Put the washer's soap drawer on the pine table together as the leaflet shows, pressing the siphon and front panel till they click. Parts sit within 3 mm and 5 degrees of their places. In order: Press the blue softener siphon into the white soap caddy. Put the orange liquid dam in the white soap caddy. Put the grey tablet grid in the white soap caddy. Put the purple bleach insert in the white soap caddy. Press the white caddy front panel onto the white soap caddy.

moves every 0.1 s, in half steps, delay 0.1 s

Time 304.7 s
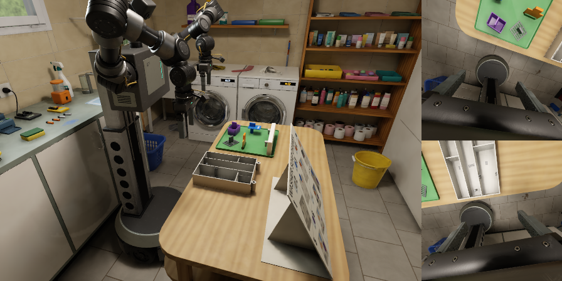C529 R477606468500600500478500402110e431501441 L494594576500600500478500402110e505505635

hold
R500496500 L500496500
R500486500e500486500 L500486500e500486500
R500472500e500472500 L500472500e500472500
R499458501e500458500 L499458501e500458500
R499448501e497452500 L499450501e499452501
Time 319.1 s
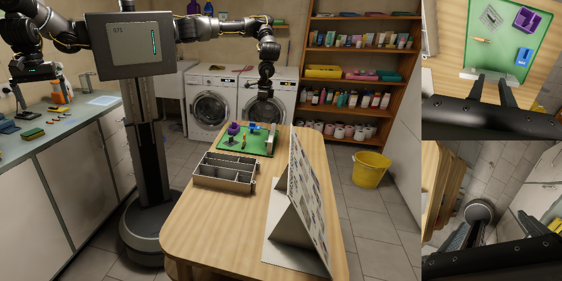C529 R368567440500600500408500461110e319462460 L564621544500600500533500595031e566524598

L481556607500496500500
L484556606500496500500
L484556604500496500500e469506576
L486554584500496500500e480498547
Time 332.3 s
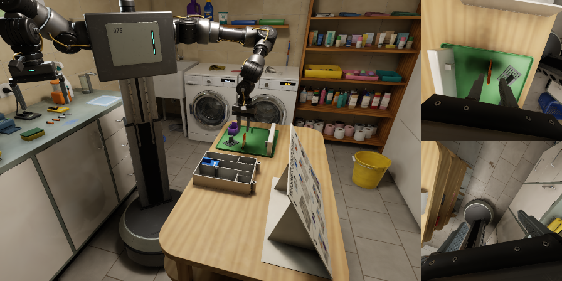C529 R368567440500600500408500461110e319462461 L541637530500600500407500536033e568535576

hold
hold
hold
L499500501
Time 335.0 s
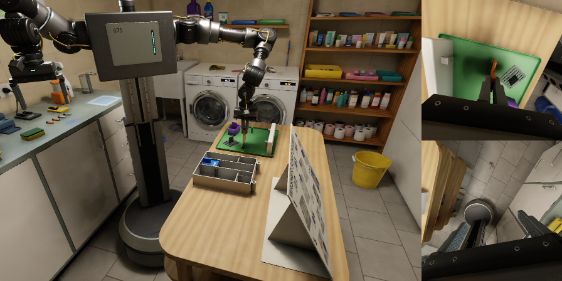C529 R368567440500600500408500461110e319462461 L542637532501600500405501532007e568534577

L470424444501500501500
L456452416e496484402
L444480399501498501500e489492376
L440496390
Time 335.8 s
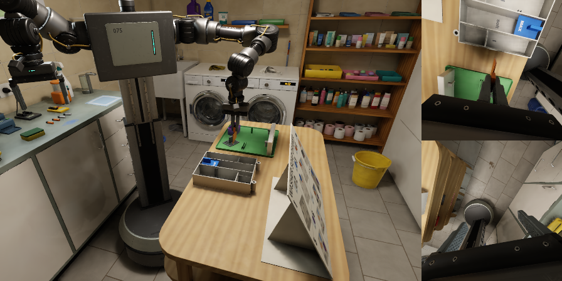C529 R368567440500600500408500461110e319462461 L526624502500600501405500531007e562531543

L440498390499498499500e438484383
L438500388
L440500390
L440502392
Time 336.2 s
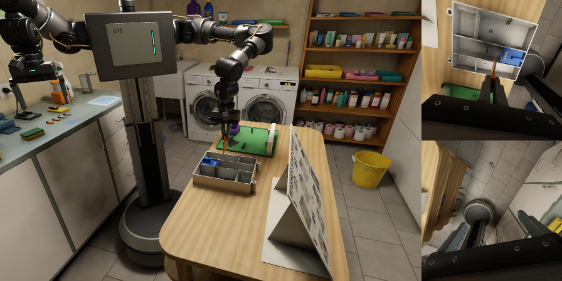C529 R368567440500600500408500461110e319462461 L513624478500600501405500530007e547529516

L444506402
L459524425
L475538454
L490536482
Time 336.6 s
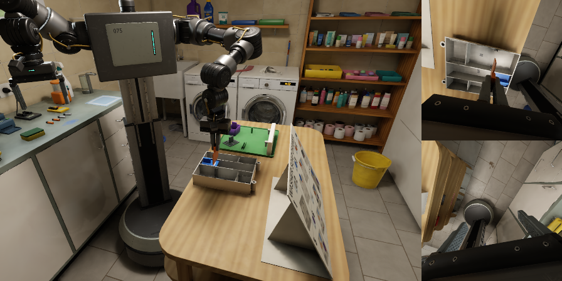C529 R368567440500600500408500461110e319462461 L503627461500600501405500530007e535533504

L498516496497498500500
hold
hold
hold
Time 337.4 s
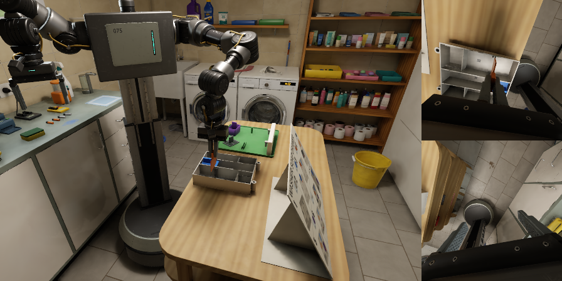C529 R368567440500600500408500461110e319462461 L502630460500600500404500530007e535535504

L501522501
L504542501
L504546501
L501528499e494510497
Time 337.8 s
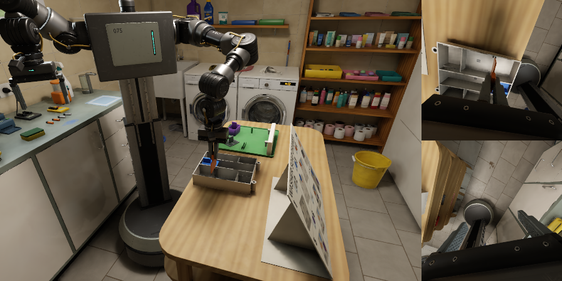C529 R368567440500600500408500461110e319462461 L502635460500600500405500530007e534539504

L500514500e497504500
L499506501e497498497
L496506502e499502499
L494506503e499504499
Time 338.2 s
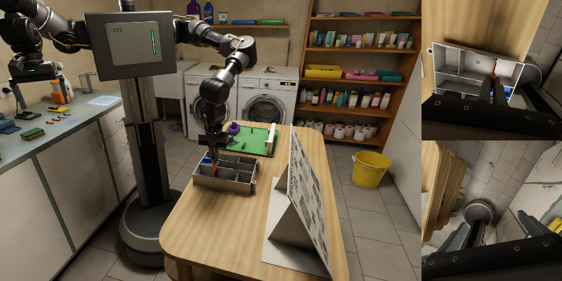C529 R368567440500600500408500461110e320462460 L503637460500600500404501530007e533539503

L492506503
L492508503
L496506502
L499506501
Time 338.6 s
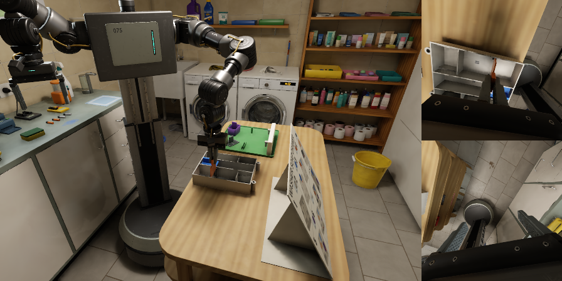C529 R368567440500600500408500461110e319462461 L501638460500600500405500530007e533539503

L499504501
hold
hold
hold
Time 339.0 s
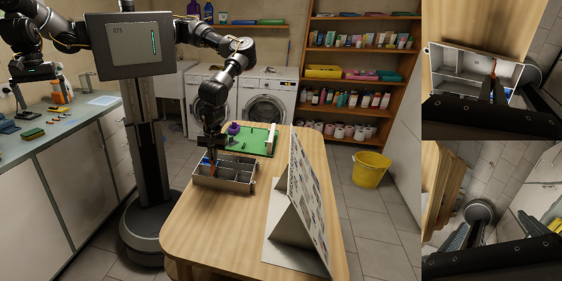C529 R368567440500600500408500461110e319462461 L501639460500600500405500530007e533540503

L500518500
L500534500
L499546501
L500542500
L501534501
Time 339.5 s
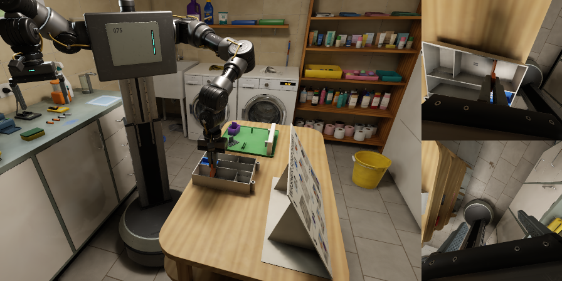C529 R368567440500600500408500461110e319462461 L501645460500600500405500530007e531545503

L500522500
L500512500
hold
hold
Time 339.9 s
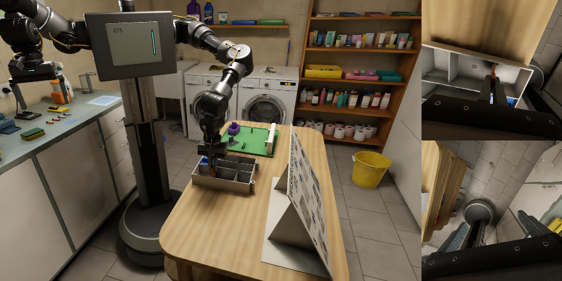C529 R368567440500600500408500461110e319462461 L501649460500600500405500530007e530547503

hold
hold
L501506501499500501517
hold
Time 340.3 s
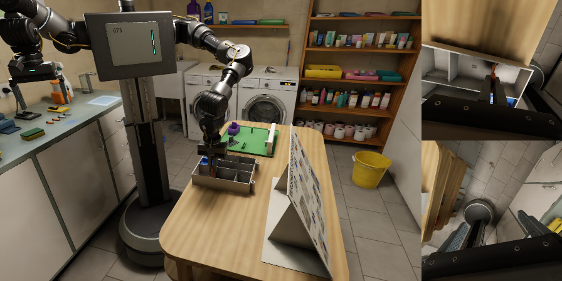C529 R368567440500600500408500461110e319462461 L501649460500600500405500530007e530547503

hold
hold
hold
L499498501500500500500
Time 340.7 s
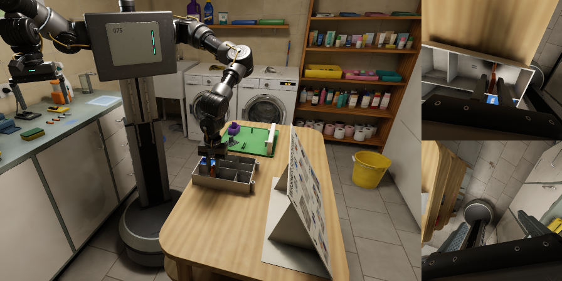C529 R368567440500600500408500461110e319462461 L501650460500600500405500530024e530547503

hold
hold
hold
L501474499
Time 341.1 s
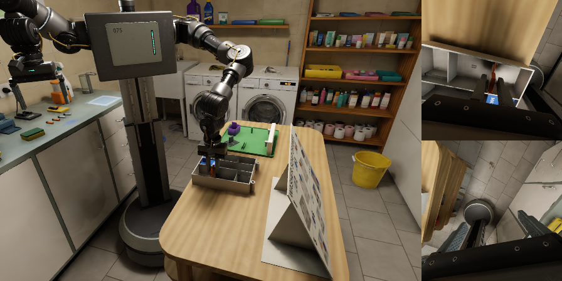C529 R368567440500600500408500461110e319462461 L501649461500600500405500530024e530547503

L502446504
L508428521500504500500
L512434548500510500500
L523456574500514500500e558460544
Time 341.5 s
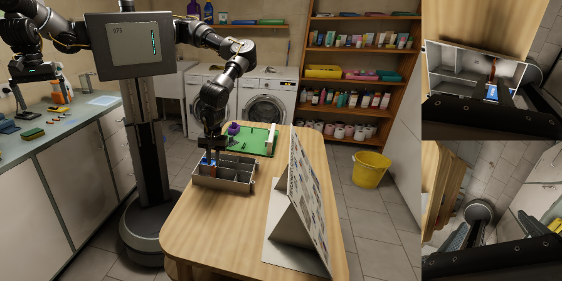C529 R368567440500600500408500461110e319462461 L502638464500600499405500532024e536540506

L530480596501518501503e564478561
L535498608501520501500e564488569
L535502611501522501504
L534502610500522500500
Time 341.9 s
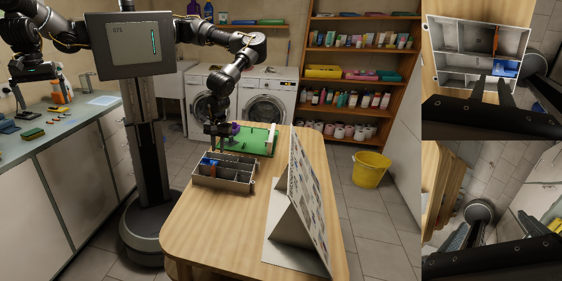C529 R368567440500600500408500461110e319462460 L509636483500600499410500544028e548536519

L532500611501520499500
L532500611501520499500
L534500610501520501500
L534500610501520501503
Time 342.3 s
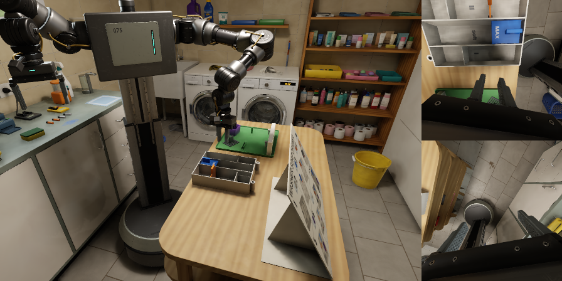C529 R368567440500600500408500461110e319462461 L515636504500600499417500556028e558536535

L534500610501520501500
L534500610500522500500e532492603
L534500610500522500500
L532500608500520500500
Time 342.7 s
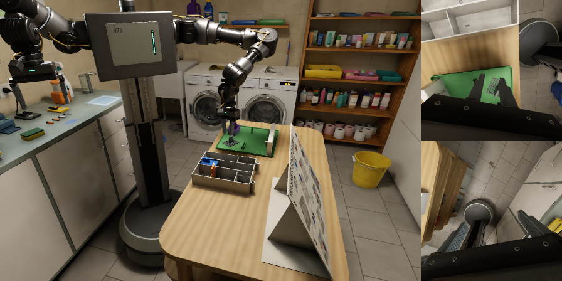C529 R368567440500600500408500461110e319462460 L522636525500600499426500567031e565535556

L531502604501518499500
L526510580501516499500
L518518556500512500500
L509516528
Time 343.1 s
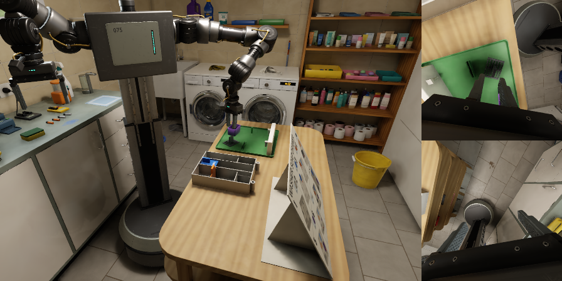C529 R368567440500600500408500461110e319462460 L527637542500600500434500575031e568535575

hold
hold
hold
L500500500
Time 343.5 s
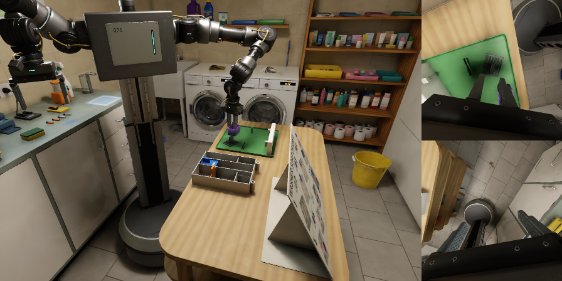C529 R368567440500600500408500461110e319462460 L527638543500600500434500575031e568536576

hold
hold
L497520500
L494542500501500499500
L496560502
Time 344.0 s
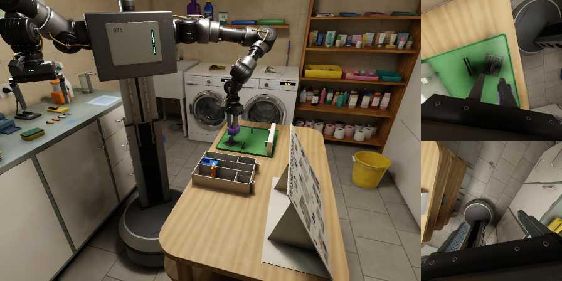C529 R368567440500600500408500461110e319462460 L527640543500600500434500575031e567538575

L500562500
L500562500
L500556500
L499544501e495522487
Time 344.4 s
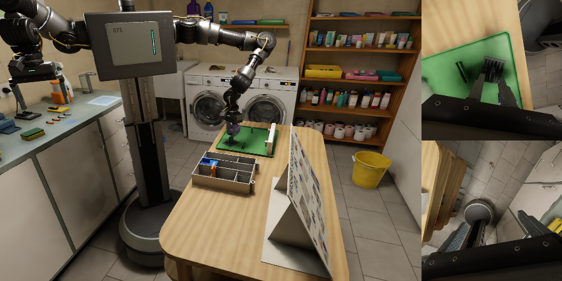C529 R368567440500600500408500461110e319462460 L527653543500600500434500575031e566545572

L500530500e498512490
L500516500
hold
hold
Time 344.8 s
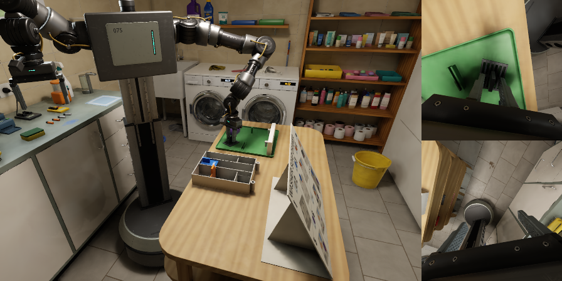C529 R368567440500600500408500461110e319462461 L527658543500600500434500575031e565547570

L500498500500500500469
hold
hold
hold
hold
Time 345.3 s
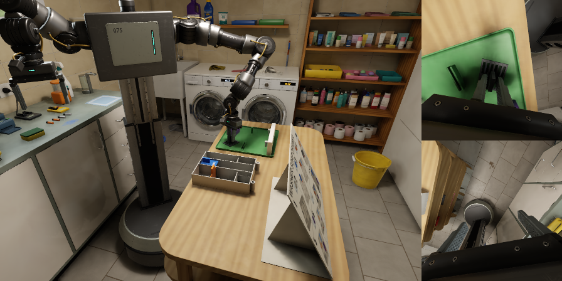C529 R368567440500600500408500461110e319462461 L527658543500600500434500575008e565546570

hold
hold
hold
L500472500
L500440500
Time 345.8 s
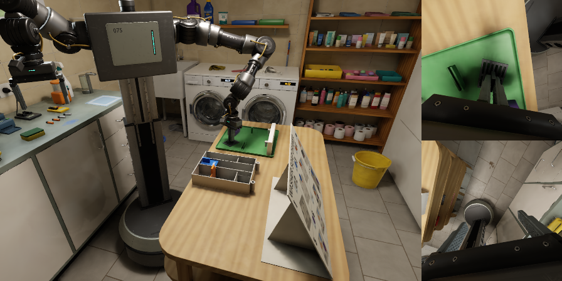C529 R368567440500600500408500461110e319462461 L526657543500600500434500575007e566546570

L500412497
L500406494
L501408470501496501500
L504422443501490501500e503456459
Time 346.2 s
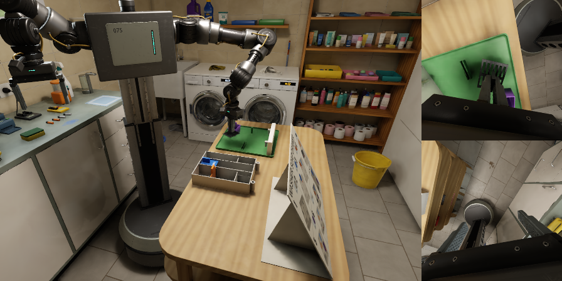C529 R368567440500600500408500461110e319462461 L527639541500600500434500575007e567537574

L506452409501484501500
L507478388501482499500
L507496377501480499500
L507498377500478500500
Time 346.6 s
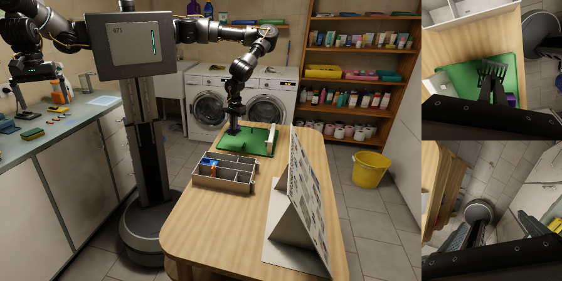C529 R368567440500600500408500461110e319462461 L528633521500600501426500567007e566533557

L509500378499478499500e477494406
L507498377499478499500e472494407
L507498377499480499500e467494407
L507500377500480500500
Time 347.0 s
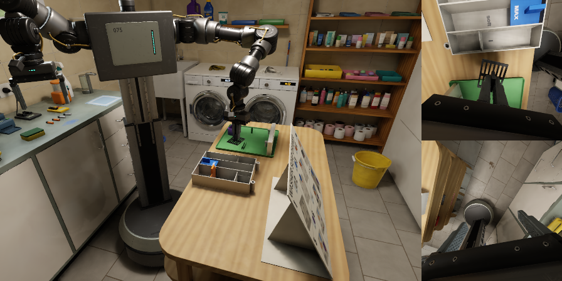C529 R368567440500600500408500461110e320462460 L529633498500600500417500555007e561532539

L507500377500480500500
L507500377499478499500
L507498380499478499500
L507500380497478500500
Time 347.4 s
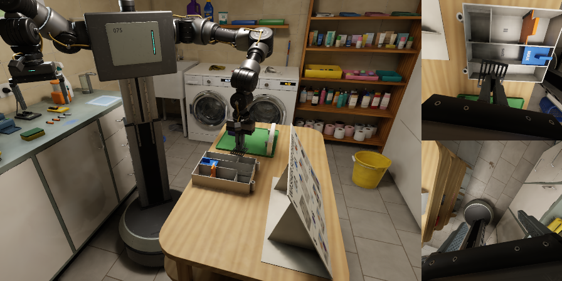C529 R368567440500600500408500461110e319462460 L530633477500600501410500544007e554533526

L507502382499480499500e430506414
L506508387499480499500
L505522414499486499500
L505540449499492499500
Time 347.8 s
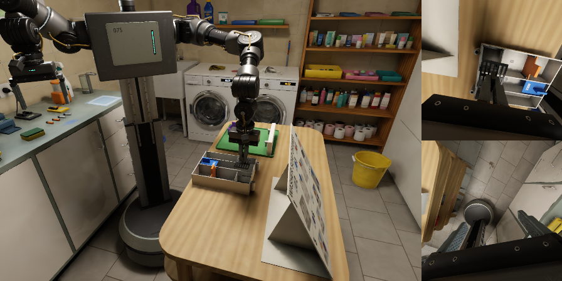C529 R368567440500600500408500461110e320462460 L531634455500600500405499532007e541535510

L504534482
hold
hold
hold
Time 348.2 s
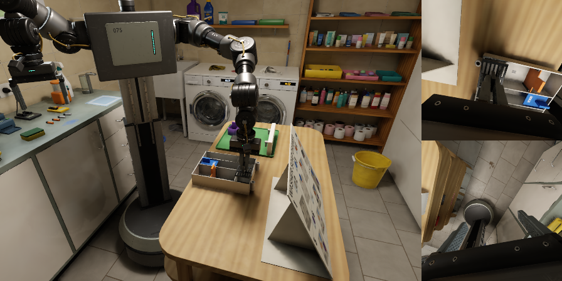C529 R368567440500600500408500461110e319462460 L532639450500600500405500530007e534540504

hold
hold
hold
hold
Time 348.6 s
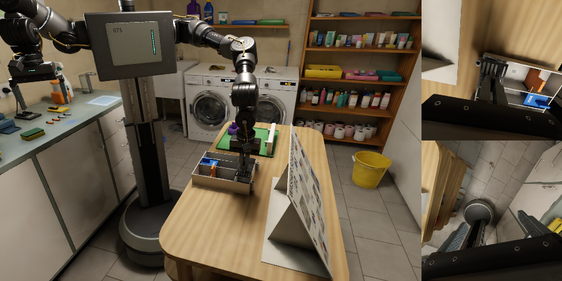C529 R368567440500600500408500461110e319462460 L532639450500600500405500530007e534540504

L501500501
hold
hold
L497514500
